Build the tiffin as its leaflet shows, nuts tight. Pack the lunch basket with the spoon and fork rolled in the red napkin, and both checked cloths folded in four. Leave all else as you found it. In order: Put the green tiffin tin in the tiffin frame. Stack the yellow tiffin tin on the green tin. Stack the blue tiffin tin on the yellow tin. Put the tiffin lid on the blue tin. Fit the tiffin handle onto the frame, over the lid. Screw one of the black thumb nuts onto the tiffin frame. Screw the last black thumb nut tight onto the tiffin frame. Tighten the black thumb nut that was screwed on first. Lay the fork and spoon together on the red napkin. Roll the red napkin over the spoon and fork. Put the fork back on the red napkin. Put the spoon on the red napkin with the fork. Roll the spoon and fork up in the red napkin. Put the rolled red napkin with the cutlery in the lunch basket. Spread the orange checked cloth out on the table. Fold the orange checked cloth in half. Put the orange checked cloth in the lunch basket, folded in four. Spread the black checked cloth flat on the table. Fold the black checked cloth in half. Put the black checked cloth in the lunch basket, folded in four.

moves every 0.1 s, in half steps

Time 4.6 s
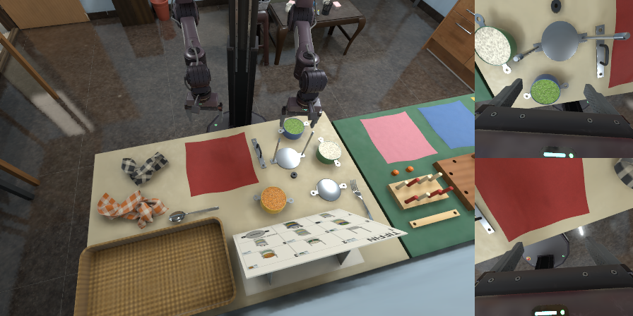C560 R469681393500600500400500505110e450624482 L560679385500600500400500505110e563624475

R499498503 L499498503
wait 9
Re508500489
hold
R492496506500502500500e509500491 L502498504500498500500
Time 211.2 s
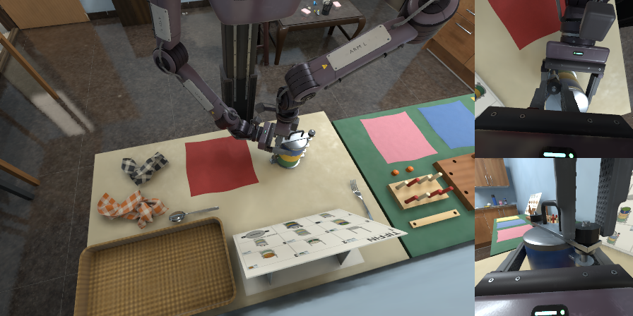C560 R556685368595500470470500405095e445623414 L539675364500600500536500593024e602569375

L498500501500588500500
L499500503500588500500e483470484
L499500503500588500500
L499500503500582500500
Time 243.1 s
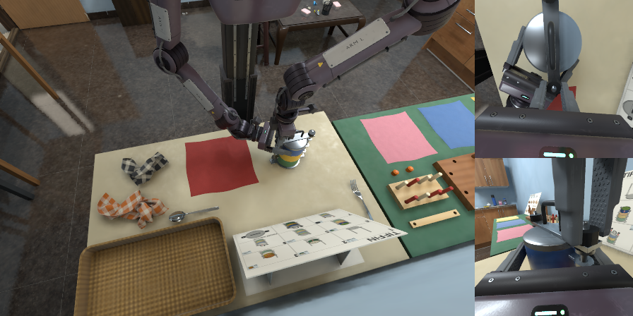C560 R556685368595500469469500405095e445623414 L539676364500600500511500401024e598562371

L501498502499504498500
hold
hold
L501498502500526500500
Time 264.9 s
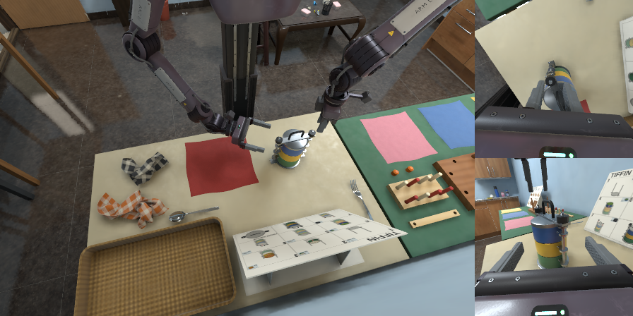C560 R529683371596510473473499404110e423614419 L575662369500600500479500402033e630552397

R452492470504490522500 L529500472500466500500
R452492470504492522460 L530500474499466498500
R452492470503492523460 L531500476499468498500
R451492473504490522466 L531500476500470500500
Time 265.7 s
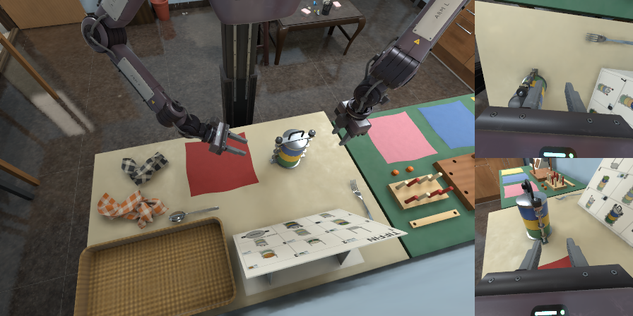C560 R507679358589544488487498401045e404600408 L589663357500600501529501404040e633553401

R450490471504490522500 L531500473497468499500
R451490473504492522500 L532500475499468498500
R451492473503492523495 L531500476500468500500
R452492470503490523500 L530500474500468500500
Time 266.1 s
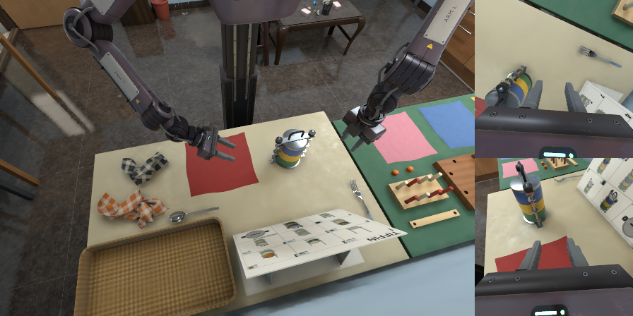C560 R496678351580559495494499400045e399592401 L596663350500600500552500415040e633554401

R454494469503490523500 L530500474500468500500
R459502467501492524500 L531500476500468500500
R464510464498494523500 L532500475500470500500
R468512462498494523500 L532500475497470499500
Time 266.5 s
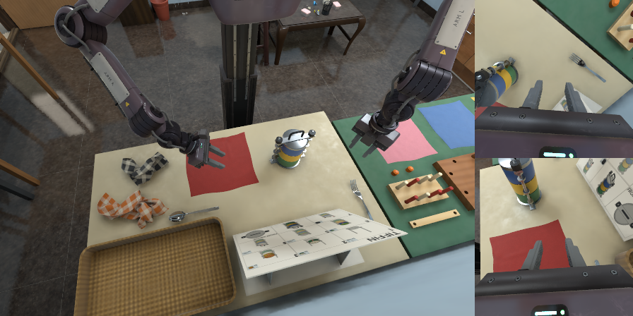C560 R487679343569573499500499400040e398589394 L603663344500600500571500430040e632555400

R468512462498492523500 L530502474497468499500
R468510462497492526500 L526514472500466500500
R468510462497494526500 L523526469500468500500
R465512461496494524500 L522530467500468500500
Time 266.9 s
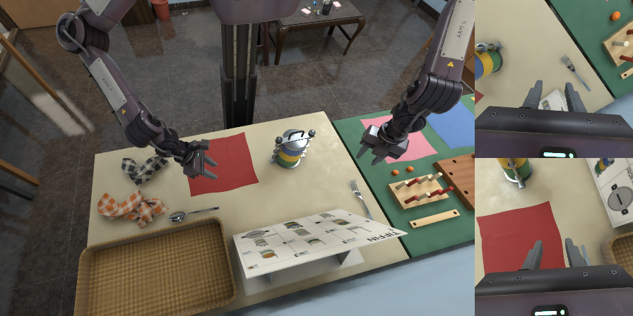C560 R480682334553585501506497400040e401590387 L609668337500600500587500450040e630558397

R465512461496492524500 L520530468500468500500
R465510461497492526500 L520530468499468498500
R466510463497494526500 L520530468497468499500
R468510462498494523500 L522530467497466499500
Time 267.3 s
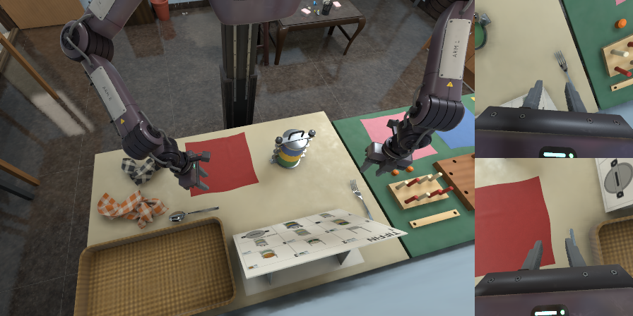C560 R472685325537593502512497401040e406591380 L614675329500600500596500474040e625564392

R465508461499494525500 L522530467500466500500
R465508461497492526500 L522530467500468500500
R465510461496492524500 L522530467499468498500
R465508461496494524500 L520530468499468498500
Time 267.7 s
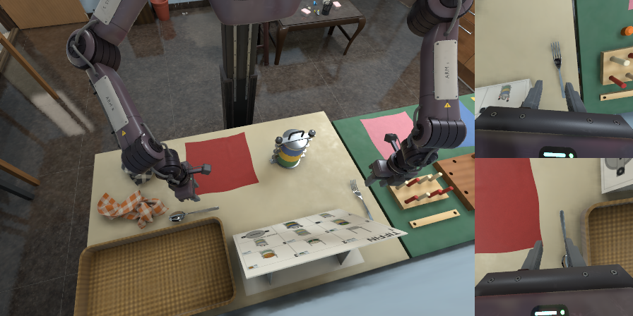C560 R465687316519598502518498402040e412592373 L618682321500600501600500499040e615571385

R468506462496494524500 L519530471500468500500
R472506471497494521500 L517526480500474500500e411542459
R480504477498496514500 L513516485497480499500e416536470
R482502482499498512500 L515512486496482497500e425538483
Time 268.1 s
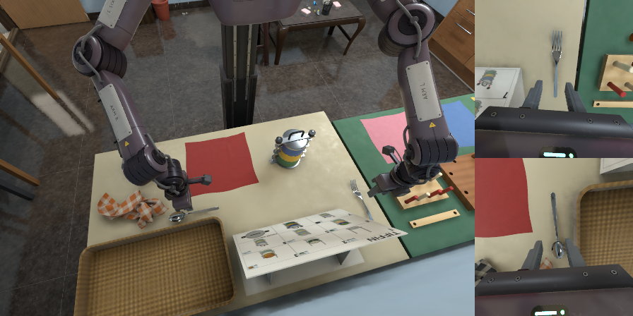C560 R459688309505600501522499402040e417592367 L622688315500600500598500518040e599579377

R484500486499498512500 L510506488497484499500e441536493
R491500491497498508500 L502498495e469524500
hold
hold
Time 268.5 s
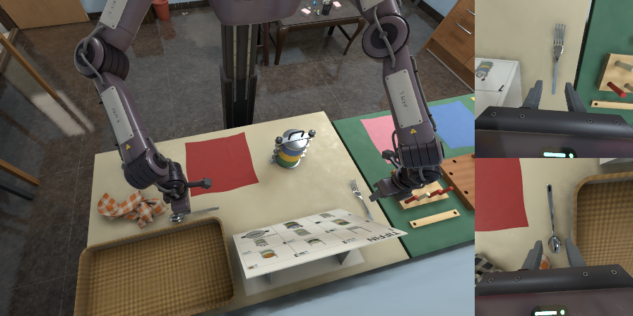C560 R457689307500600500523500403040e419591365 L623689313500600500597500523040e590584377

R500498504
hold
hold
hold
R502498504
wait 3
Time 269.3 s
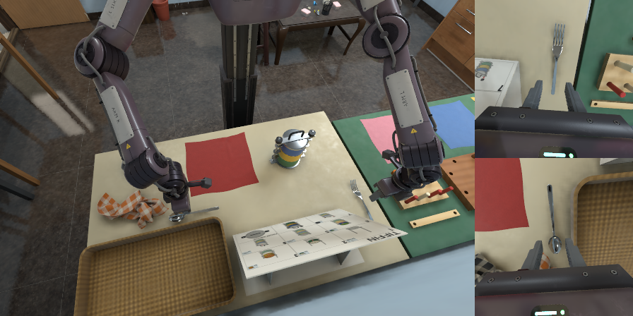C560 R457689307500600500523500403040e419591365 L623689313500600500597500523040e591584377

R502502504 L499500507
R502516504e510518493 L499512507e500518500
R499532503e510534493 L498528510e497536499
R499544503e510544493 L497542508e501544502
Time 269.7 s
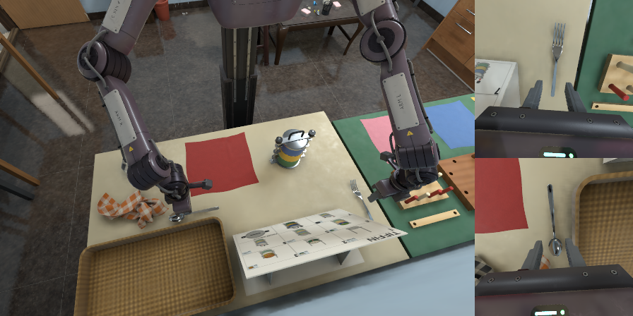C560 R457693307500600500523500403040e419595365 L623693313500600500597500523040e590588377

R501548502e513544494 L498546505e502544504
R501540502e511542495 L498540505e501540502
R501532502500500500500e508538494 L497532508500500500500e500536500
R500532504e506538495 L499528507e499536498
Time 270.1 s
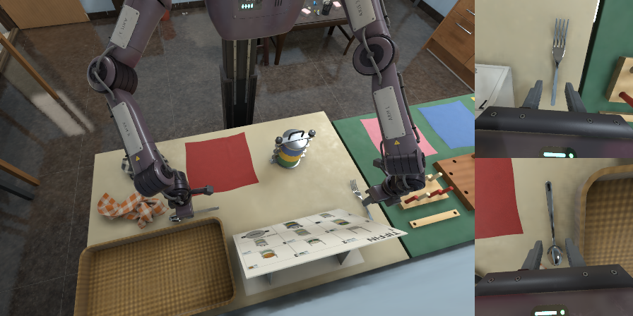C560 R458703307500600500523500403040e420604365 L623703313500600500597500523040e591597377

R500534504e506540495 L499532507e500538500
R501532502e506540495 L499530507e499538498
R501522502e504534494 L499520507e498532496
hold
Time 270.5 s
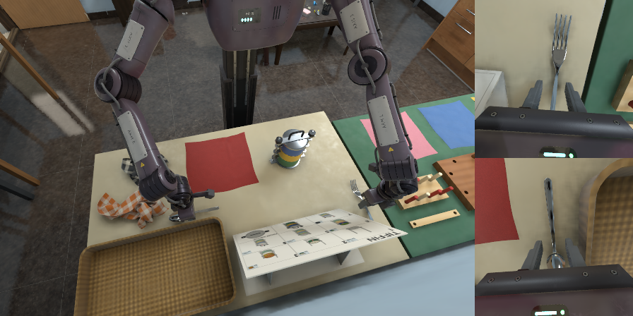C560 R458710307500600500523500403040e419612365 L623710313500600500597500523040e591605377

hold
hold
hold
hold
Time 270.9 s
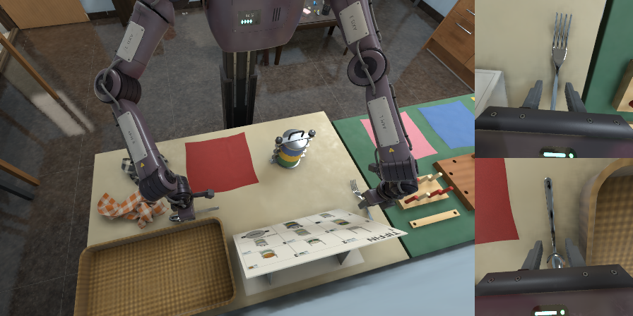C560 R458710307500600500523500403040e419612365 L623710313500600500597500523040e591605377

R502502504 L502498508
R503504505 L504498509
R503502505 Le509496500
hold
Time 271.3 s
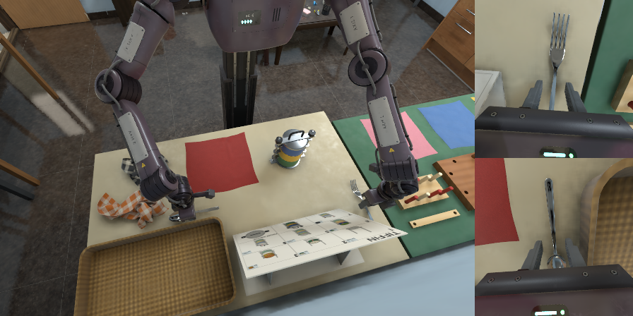C560 R458711307500600500523500403040e419613365 L624710314500600500597500523040e592605377

hold
hold
hold
hold
R501502502 L499500507
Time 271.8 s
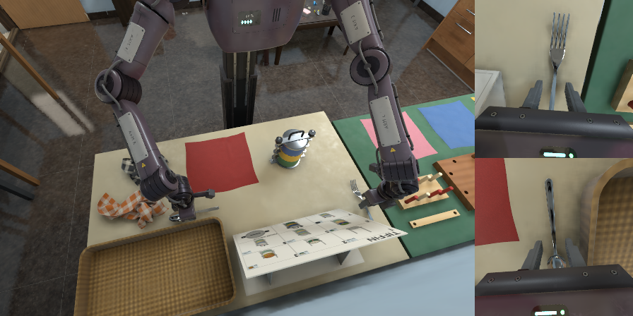C560 R458711307500600500523500403040e419613365 L624710313500600500597500523040e592604377

R501512502e509514496 L499510507e498514501
R500518504e506524495 L497516508e500522500
R500516504e506520495 L499512507e499520498
hold
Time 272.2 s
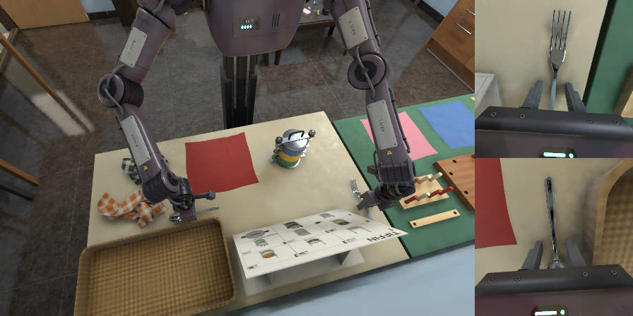C560 R458714307500600500523500403040e419616365 L624714313500600500597500523040e592608377

hold
hold
hold
hold
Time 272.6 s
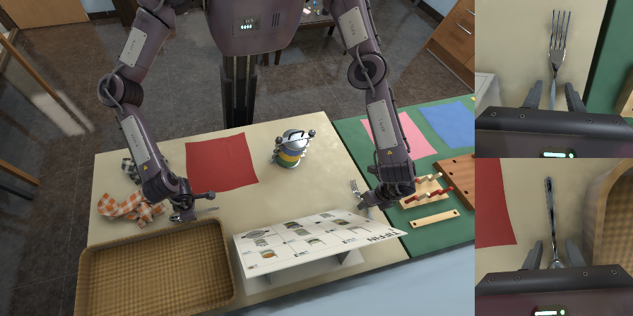C560 R458714307500600500523500403040e419616365 L624714313500600500597500523040e592608377

R501498502500500500460 L497498508500500500460
hold
hold
hold
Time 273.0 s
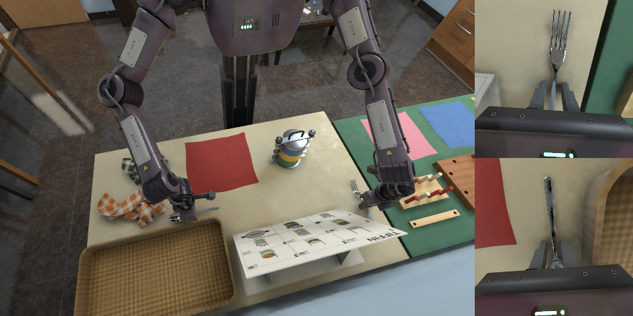C560 R458714307500600500523500403016e419616365 L624714314500600500597500523019e592608377

hold
hold
hold
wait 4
R499486503 L499472507e530464494
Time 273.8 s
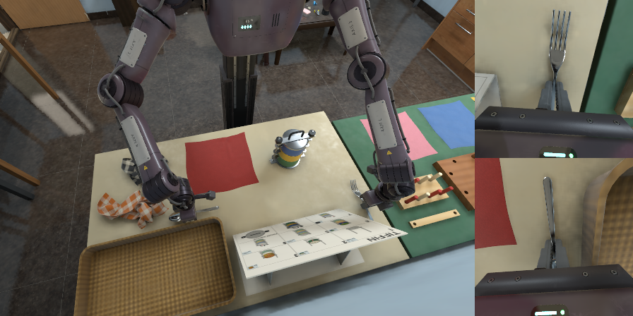C560 R458714307500600500523500403006e419616365 L624714314500600501597500523007e592608377

R499472503 L499448507e557436494
R501466502 L501434506e561436501
R502468504 L497436513500498500500
R501468502 L491434527501486502500
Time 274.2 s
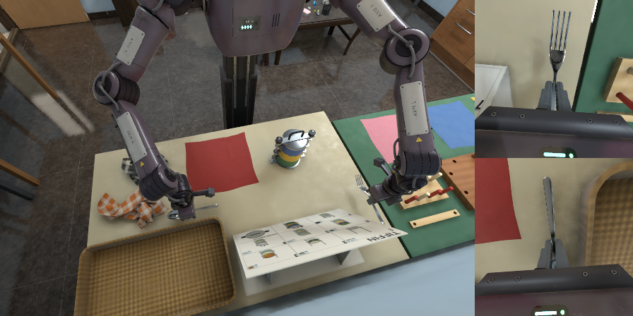C560 R458707307500600500523500403006e417614365 L624700314501600500597499525007e607593378

R501468502 L484430539501476502500
R504468507 L482426545501472502500
R510472511 L479426544501470502500
R520478517e503494492 L481428543500470500500e540458536
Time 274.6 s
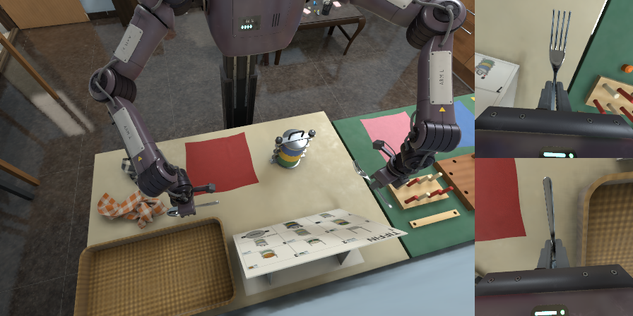C560 R460701309500600500523500403006e415613365 L620684323500600499589500546007e623582389

R528484524e504490489 L480432541500470500500e532462533
R532486529e503486487 L478444537501470502500
R535486530e505488487 L476456537503470501500
R536486531e506488486 L475460535503468501500
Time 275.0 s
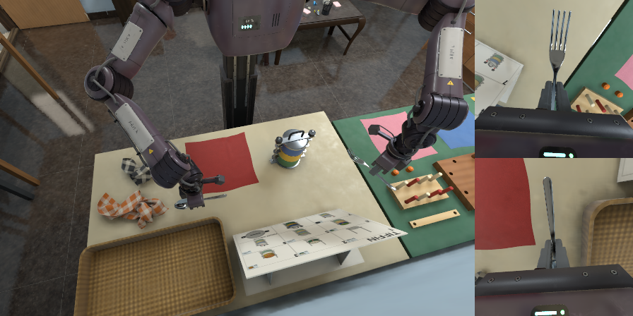C560 R467698315500600500523500403006e415610364 L615672331500600500575500566007e631575397

R535484530e508488485 L474460533500468500500
R534484528e508488485 L476462532500470500500e511482517
R533486531e510488484 L476460532500470500500e507474514
R533486531e512488483 L475460535501468502500e506472513
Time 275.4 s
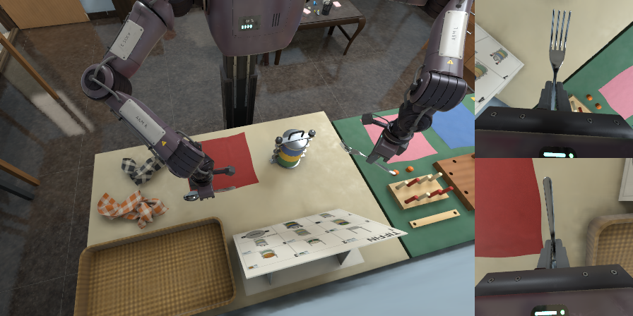C560 R475695321500600500523500403006e415607361 L610664338500600499558500582007e634571403

R535486530e514488482 L475462535501468502500e504472513
R535486530e516488479 L474462533500468500500e505472511
R535484530e517486480 L474464533500468500500e501472511
R534484528e519486480 L470476535500470500500e501476506
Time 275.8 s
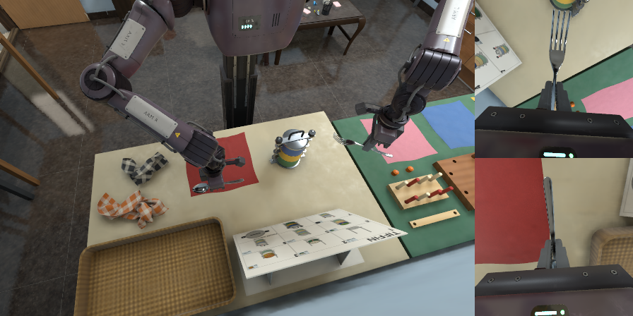C560 R483692327500600500523500403006e418604357 L604656345500600499536501593007e636564407

R532486529e521486479 L464490536500470500500e498484501
R533486531e522486478 L461496535501468502500e497494499
R535486530e524486477 L460496533501468502500
R534486528e527486478 L461496535500468500500
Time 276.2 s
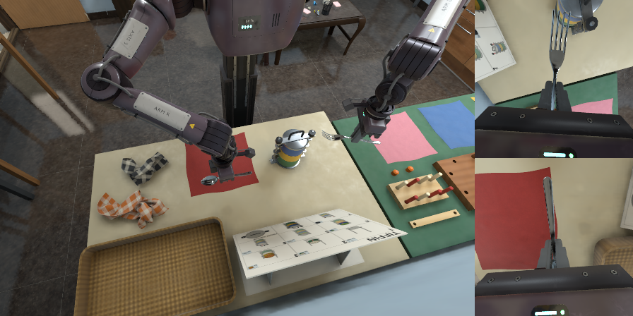C560 R490689333500600500523500403006e422600353 L596655352500600500512500599007e636562409

R532484529e527482478 L461498535500468500500
R533484531e529480477 L461498535500468500500
R533486531e531484478 L461496535500470500500e496494491
R534486528e534484479 L461496535501470502500e493484490
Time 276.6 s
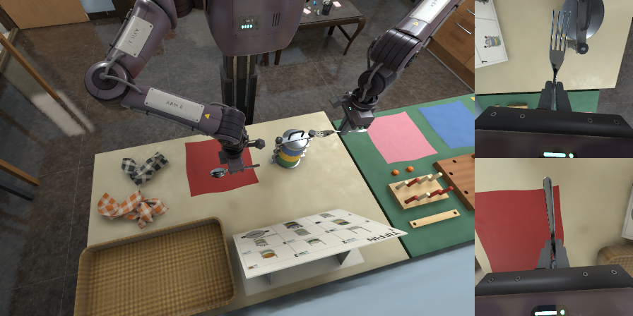C560 R498686339500600500523500403006e427596348 L587655359500600499488501599007e636562409

R530486525e534480479 L464496531501470502500
R518490518 L477498520500482500500
L491498509500494500500
hold
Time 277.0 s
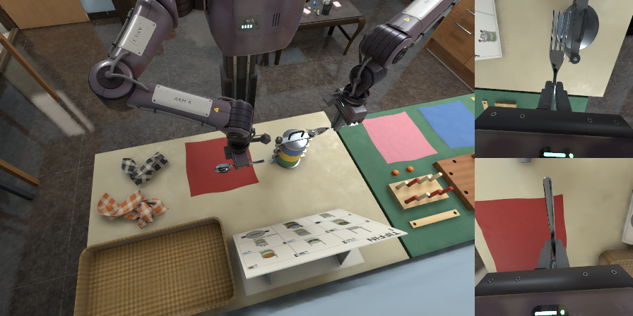C560 R501685342500600500523500403006e431594346 L584655363500600500477500597007e636561408

R498500501
hold
hold
B498498500
B492491500
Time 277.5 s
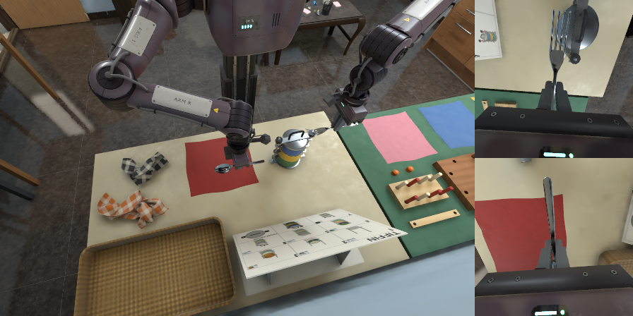C560 R501685342500600500523500403006e431594346 L584655363500600500477500597007e635561409

B483482500
B474473501
B467466501
B462460501
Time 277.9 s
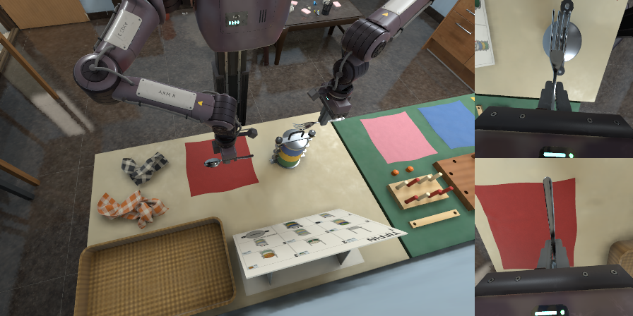C560 R488685350500600500523500403006e418594354 L571655371500600500477500597007e622561417

B458457501
B457456501
B459457501
B462459501
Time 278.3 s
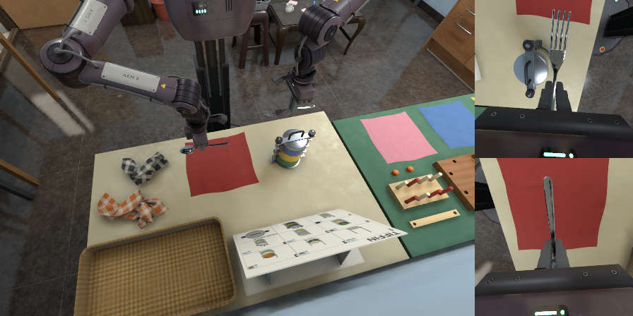C560 R465685364500600500524500403006e395594367 L547654385500600500476500597007e599561431

B466464500
B472471500
B479479500
B487487501
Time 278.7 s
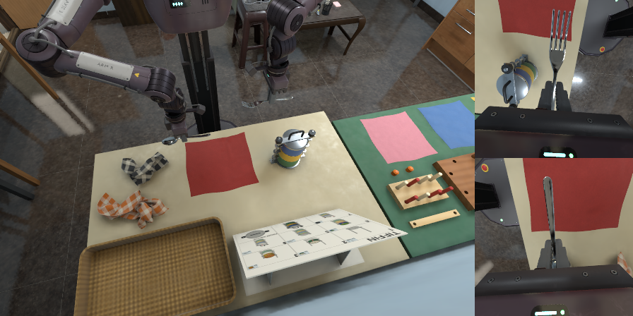C560 R448685373501600500524500403006e379594376 L530654394500600500476500597007e583561440

hold
hold
hold
hold
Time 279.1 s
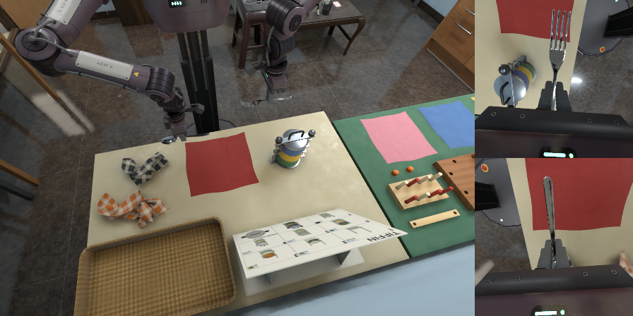C560 R448685373500600500524500403006e378594377 L531655394500600500476500597007e582561441

hold
hold
hold
hold
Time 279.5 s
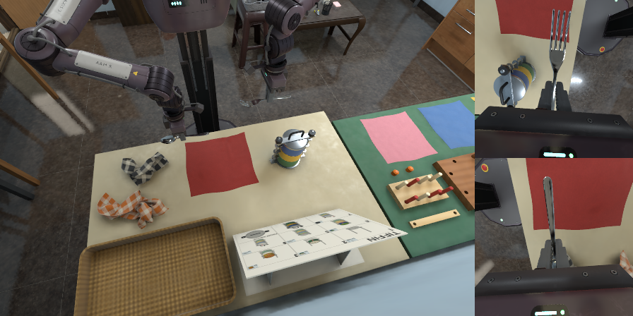C560 R448685374500600500524500403006e378594377 L530654395500600500476500597007e582561441

hold
hold
R531516509e539496485
R562534516e572506478
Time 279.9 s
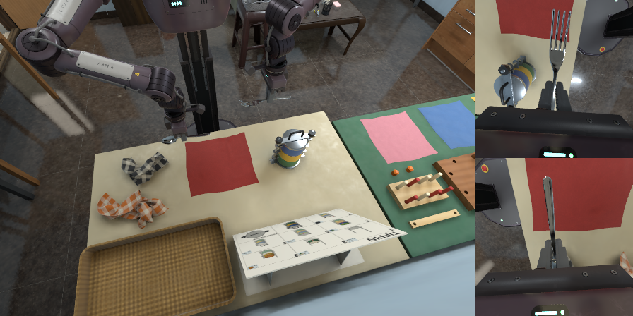C560 R450686374500600500524500403006e381593376 L530655395500600500476500597007e582561441

R573540517e581522484
R573540517
R571538518
R569538517
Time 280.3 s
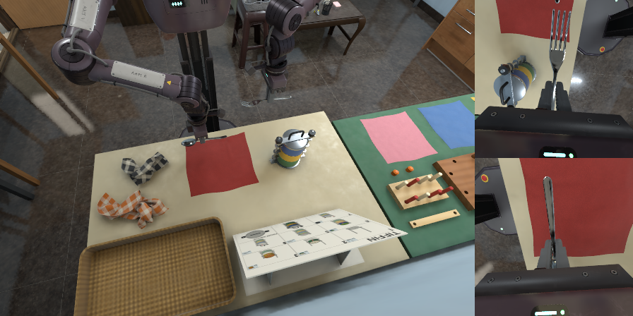C560 R467696378500600500524500403006e399599374 L530655395500600500476500597007e582561441

R569540517
R566540516
R548536512
R527532509
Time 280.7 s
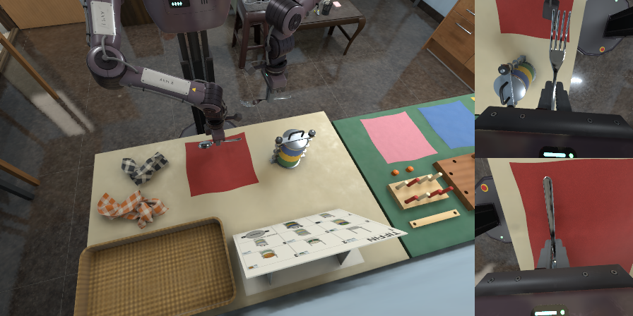C560 R481705381500600500524500403006e414606377 L530655395500600500476500597007e582561441

R518530505
R513530505
R509522505
R502514504
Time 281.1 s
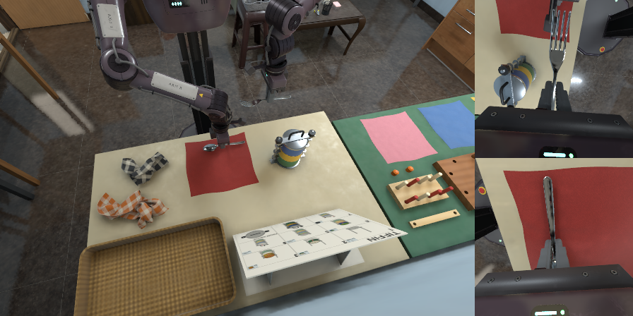C560 R485711382500600500524500403006e418609379 L530655395500600500476500597007e582561441

R499510503
R496508502
hold
R497500499
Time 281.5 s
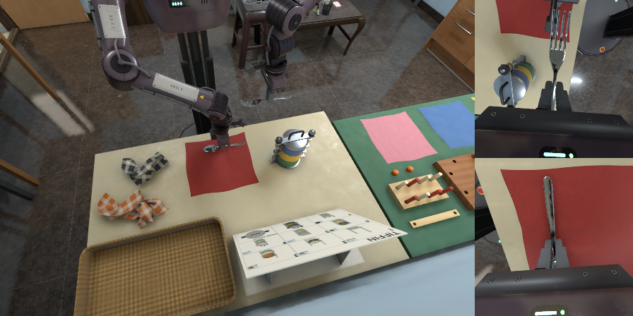C560 R485713382500600500524500403006e419610380 L530655395500600500476500597007e582561441

hold
hold
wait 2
R496498502
R494498501
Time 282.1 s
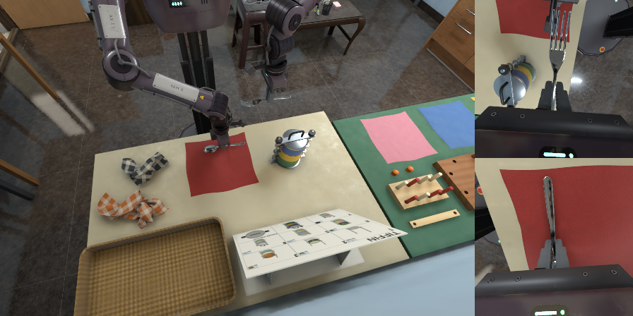C560 R485714382500600500524500403006e419610380 L530655395500600500476500597007e582561441

hold
hold
hold
R499498503500502500516
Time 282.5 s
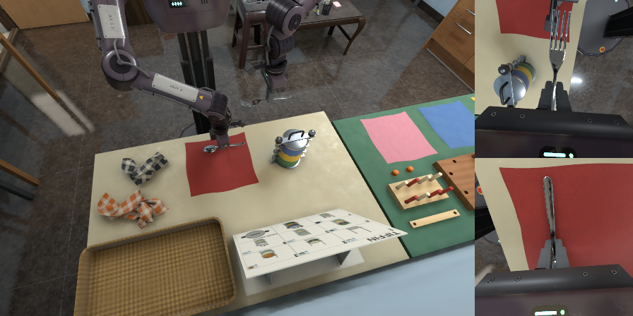C560 R484714382500600500524500403006e418610380 L530655395500600500476500597007e582561441

hold
hold
hold
hold
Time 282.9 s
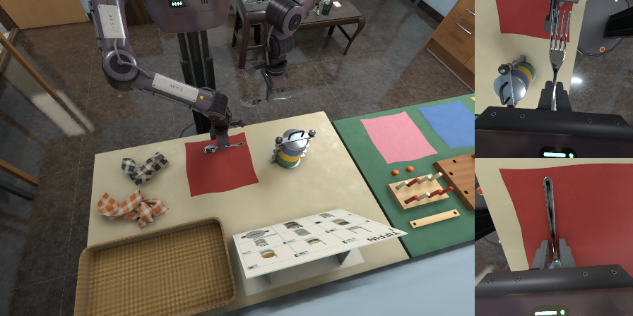C560 R484713382500600500523500403022e418610380 L530655395500600500476500597007e582561441

hold
hold
hold
R498484501 L491500500
R498468501 L485504501
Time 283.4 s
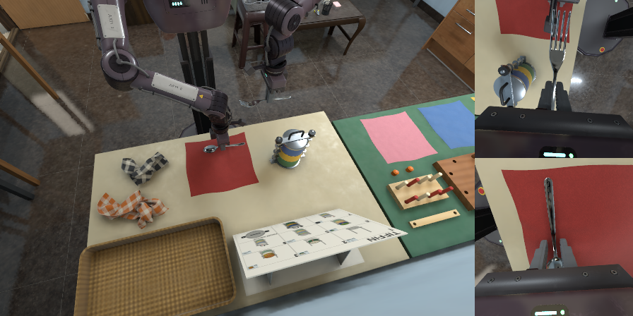C560 R485711382500600500523500403022e418610380 L529655395500600500476500597007e581561441

R498464501 L482504500
R492466502500500500518 L479508499
R475470503 L467522492
R453474503 L452538488
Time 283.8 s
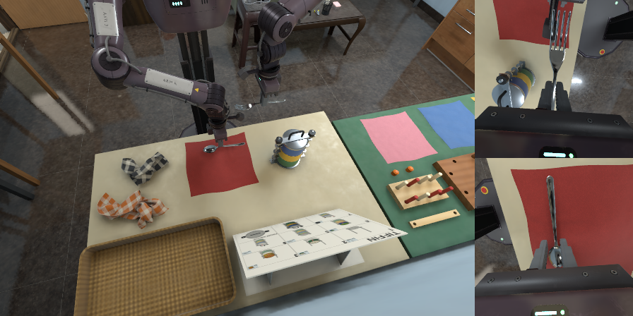C560 R481704382500600500523500403028e414607377 L524659393500600500476500597007e579562435

R435478503 L444544485
R428478504 L441546484
R427478505 L442546486e458520443
R429480506 L446544486
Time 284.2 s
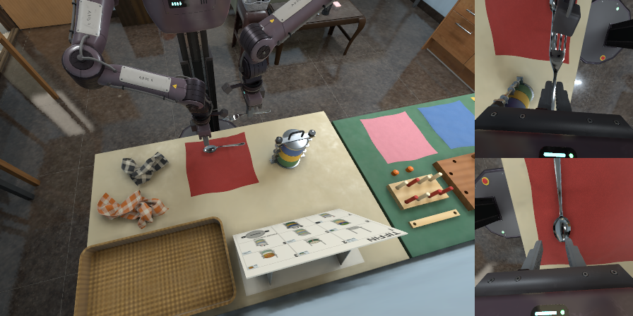C560 R466699382500600500523500403040e399604376 L511670390500600500476500597007e570567422

R435484508 L446544486
R442488509 L446548486
R453494510 L451560486
R462500510 L454572487
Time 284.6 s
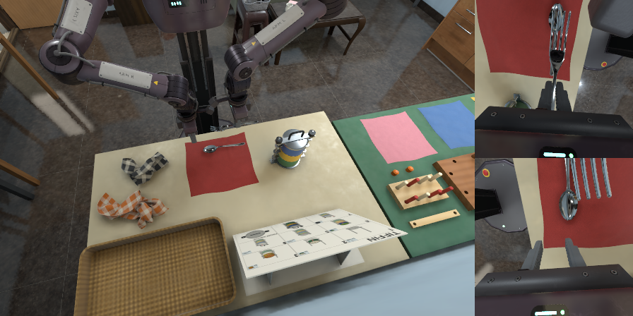C560 R454698384500600500523500403040e386601377 L500683386500600500476500597007e560575412

R466504512 L456578488
R466502512 L458578487e443550470
R466502512 L458578487
R470502511 L459572489
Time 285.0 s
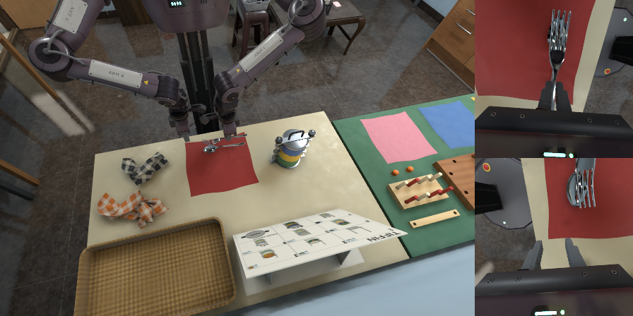C560 R446698386500600500523500403040e379601379 L490701383500600500476500597007e548586405

R481502507 L476544496
hold
hold
R504498503
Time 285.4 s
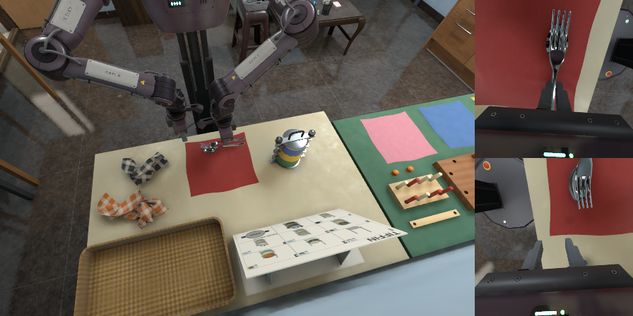C560 R445699387500600500523500403040e377600380 L488704383500600500476500597007e544591404

hold
hold
R501498502
R503498501 L501498502
